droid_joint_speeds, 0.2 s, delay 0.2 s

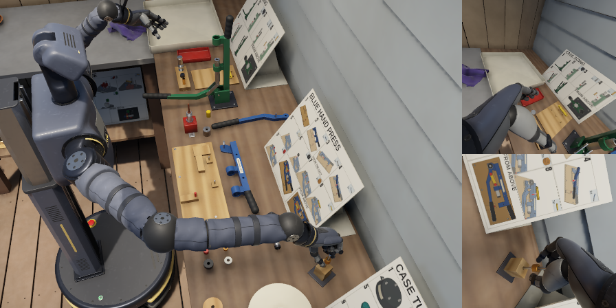R joints 110 63 -122 59 102 -38 -37, 655 -605 93, 16 -43 -89, 93 36 0, 14, tips 16 26 124, 15 68 126, 7 42 67, -10 42 60, -22 40 54. L joints -14 70 59 139 66 -95 111, 412 412 259, 68 -41 -61, -42 -90 13, 96, tips 15 12 123, 21 -106 124, 4 -106 125, -13 -107 122, -28 -104 102. Torso joints 611. Base. Camera 217 -1043 1172, 21 62 -75, 95 -31 1

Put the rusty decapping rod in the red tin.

[0.00, 0.00, 0.00, 0.00, 0.00, 0.00, 0.00, 0.84, 0.000, 0.000, 0.000, 0.000, 0.000, 0.000, 0.000, -0.002, 0.006, -0.001, -0.002, 0.003, -0.004, -0.003, 0.005, 0.00, 0.00, 0.00, 0.00, 0.00, 0.00, 0.00, 0.11, 0.000, 0.000, 0.000, -0.020, 0.000, 0.000, 0.000, 0.215, -0.060, 0.000, 0.165, -0.010, 0.010, 0.090, 0.035, 0.000, 0.000, 0.000, 0.00]
